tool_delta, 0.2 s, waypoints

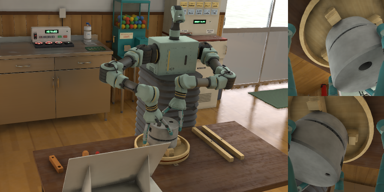R 111 824 1638, 18 96 20, -97 15 20, 142, tips 0 -82 147, 71 41 146, -66 50 146. L 214 827 1759, -16 97 -19, 35 -13 -93, 142, tips 0 82 146, 71 -41 147, -67 -50 145. Base. Camera 958, 2 36 93, 100 -7 0

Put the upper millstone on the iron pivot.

R490495507500499500492t500512504i500500500m492457500 L493503504500497499493t500486505m493540501 B500501500
